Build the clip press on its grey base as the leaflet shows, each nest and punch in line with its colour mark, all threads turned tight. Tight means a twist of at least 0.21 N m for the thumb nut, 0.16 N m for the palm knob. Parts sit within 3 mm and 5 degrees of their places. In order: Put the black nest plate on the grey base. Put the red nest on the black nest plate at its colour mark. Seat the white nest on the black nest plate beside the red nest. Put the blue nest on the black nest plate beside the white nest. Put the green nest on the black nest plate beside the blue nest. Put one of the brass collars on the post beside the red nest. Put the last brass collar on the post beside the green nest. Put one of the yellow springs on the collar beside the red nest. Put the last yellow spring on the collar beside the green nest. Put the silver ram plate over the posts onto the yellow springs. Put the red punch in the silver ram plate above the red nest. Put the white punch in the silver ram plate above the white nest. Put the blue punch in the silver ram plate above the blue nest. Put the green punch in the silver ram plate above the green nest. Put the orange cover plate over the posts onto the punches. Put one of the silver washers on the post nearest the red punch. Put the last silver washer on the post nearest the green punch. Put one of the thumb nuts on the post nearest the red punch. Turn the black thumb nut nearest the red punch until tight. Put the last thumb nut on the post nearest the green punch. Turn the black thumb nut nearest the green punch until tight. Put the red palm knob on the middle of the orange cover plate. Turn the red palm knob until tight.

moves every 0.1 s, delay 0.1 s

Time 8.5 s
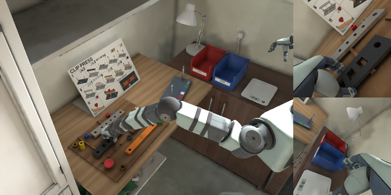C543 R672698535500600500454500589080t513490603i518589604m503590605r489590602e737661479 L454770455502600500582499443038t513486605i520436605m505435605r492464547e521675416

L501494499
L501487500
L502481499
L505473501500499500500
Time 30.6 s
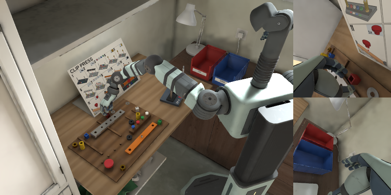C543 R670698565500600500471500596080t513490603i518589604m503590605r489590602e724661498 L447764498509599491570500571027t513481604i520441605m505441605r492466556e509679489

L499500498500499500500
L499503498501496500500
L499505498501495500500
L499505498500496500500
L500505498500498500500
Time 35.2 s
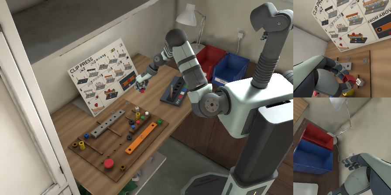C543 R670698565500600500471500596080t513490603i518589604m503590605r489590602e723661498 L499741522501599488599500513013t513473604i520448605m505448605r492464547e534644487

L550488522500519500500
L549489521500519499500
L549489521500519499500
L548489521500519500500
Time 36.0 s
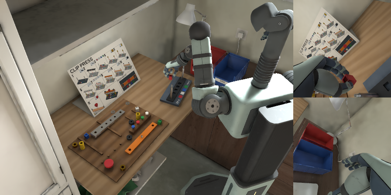C543 R670698565500600500471500596080t513490603i518589604m503590605r489590602e723661498 L536734539496599488593500464013t513473604i520448605m505448605r492464547e555638488

L513520505500506500500
L506527502501503499500
L501532500t500485495m500508497
L500533499
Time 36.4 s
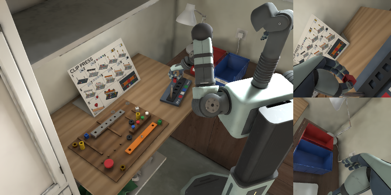C543 R670698565500600500471500596080t513490603i518589604m503590605r489590602e723661498 L542743541495599489590500457013t513473604i520448605m505448605r492464547e558642492

L500533499
L499530499
L499526498
L499521498
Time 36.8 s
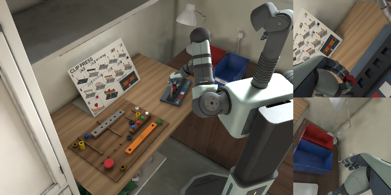C543 R670698565500600500471500596080t513490603i518589604m503590605r489590602e723661498 L542758541495599489590500457013t512473604i520448605m505448605r492464547e559653501

L499515499
L499509499
hold
hold
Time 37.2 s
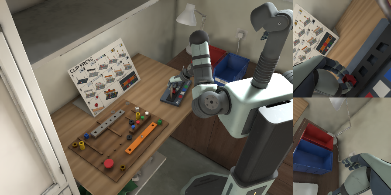C543 R670698565500600500471500596080t513490603i518589604m503590605r489590602e723661498 L541763541495599489590500457013t512473604i520448605m505448605r492464547e559656503

hold
hold
hold
L498500498
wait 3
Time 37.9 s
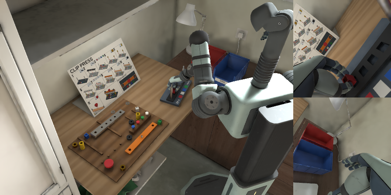C543 R670698565500600500471500596080t513490603i518589604m503590605r489590602e723661498 L541763541495599489590500457013t512473604i520448605m505448605r492464547e559657503

L500501499500502501500
L500503499500504502500
L499504498500504502500
L499505498
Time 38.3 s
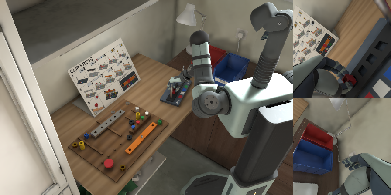C543 R670698565500600500471500596080t513490603i518589604m503590605r489590602e723661498 L541763541493599489589501454013t512473604i520448605m505448605r492464547e559657503

L499505498500501500500
L499505499t502485496i498509497
L499505499
L499504499t502486496
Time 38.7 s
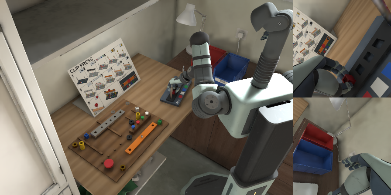C543 R670698565500600500471500596080t513490603i518589604m503590605r489590602e723661498 L541766541492599489588502452013t512474604i519448605m505448605r492464547e560659504

L500503499t501493498i500504499m500504499
Lt500500499i501500500m500499500
Li501499500
Lt500500499i500499500m500499500
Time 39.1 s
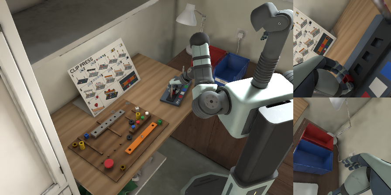C543 R670698565500600500471500596080t513490603i518589604m503590605r489590602e723661498 L541767541492599489588502452015t513475605i520447605m505448606r492464547e560660505

Lt499500500i500499500m500499500
Lt500501500i500498500m500498500
Lt500505500i500495500m500494500r500500501
Li500495500r500501504
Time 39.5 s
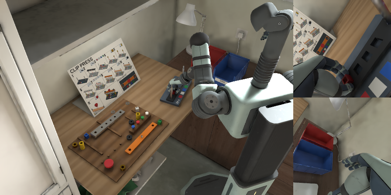C543 R670698565500600500471500596080t513490603i518589604m503590605r489590602e723661498 L541767541492599489588502452018t512476604i520445605m505446606r492464547e560660505

hold
Lr500501505
Lr500501504
Lr500501504
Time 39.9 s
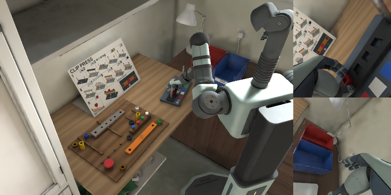C543 R670698565500600500471500596080t513490603i518589604m503590605r489590602e723661498 L541767541492599489588502452027t512481604i520441605m505441606r492465552e560660505

hold
hold
L499492498
L499483498
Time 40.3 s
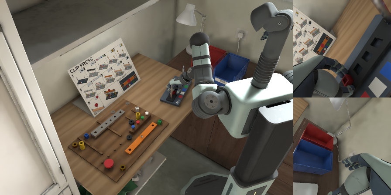C543 R670698565500600500471500596080t513490603i518589604m503590605r489590602e723661498 L541767541492599489588502452027t512481604i520441605m505441606r492466555e560660505

L499470498
L499459498
L499451499e495468478
L498448498
